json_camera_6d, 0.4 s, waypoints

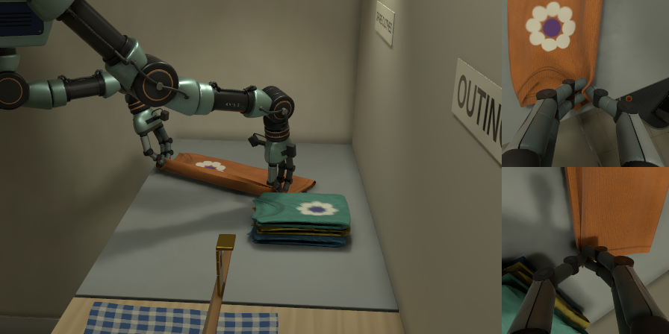R 75 49 1655, 8 83 55, 51 -50 69, 0, tips 0 -7 145, 12 4 146, -12 5 146. L -247 -23 1843, 37 90 24, -52 41 -75, 0, tips 0 8 145, 12 -5 147, -12 -6 147. Base. Camera 628, 2 -95 -33
{"right": {"position": [0.075, 0.049, 1.655], "rotation": [-0.855, -0.227, 0.467, 0.513, -0.505, 0.694], "gripper": 0.000, "thumb": [0.000, -0.007, 0.145], "index": [0.012, 0.004, 0.146], "middle": [-0.012, 0.005, 0.146]}, "left": {"position": [-0.247, -0.023, 1.843], "rotation": [0.774, -0.149, -0.615, -0.517, 0.413, -0.750], "gripper": 0.000, "thumb": [0.000, 0.008, 0.145], "index": [0.012, -0.005, 0.147], "middle": [-0.012, -0.006, 0.147]}, "base": [0.000, 0.000, 0.000]}

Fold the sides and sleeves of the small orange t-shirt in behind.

{"right": {"position": [0.069, 0.062, 1.650], "rotation": [-0.855, -0.228, 0.466, 0.514, -0.486, 0.707], "gripper": 0.000, "thumb": [0.000, 0.017, 0.130], "index": [0.012, -0.015, 0.136], "middle": [-0.012, -0.015, 0.136]}, "left": {"position": [-0.255, -0.009, 1.837], "rotation": [0.773, -0.165, -0.613, -0.516, 0.399, -0.758], "gripper": 0.000, "thumb": [0.000, -0.017, 0.131], "index": [0.012, 0.014, 0.136], "middle": [-0.012, 0.015, 0.135]}, "base": [0.000, 0.000, 0.000]}
